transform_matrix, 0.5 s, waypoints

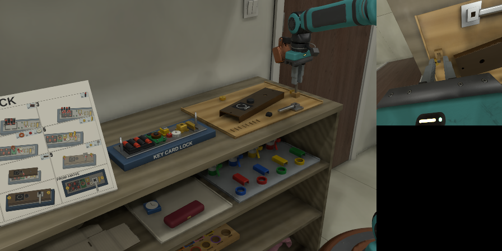R 552 -354 79, 0 0 -100, 29 96 0, 21. Base. Camera 32 1051 592, 54 -72 -43, -81 -59 -4
matrix: -0.957 0.291 -0.002 0.552 0.291 0.957 0.003 -0.354 0.003 0.002 -1.000 0.079; gripper: 0.021
base: 0.000 0.000 0.000

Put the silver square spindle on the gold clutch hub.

matrix: -0.957 0.292 -0.001 0.552 0.292 0.957 0.003 -0.354 0.002 0.002 -1.000 0.057; gripper: 0.017
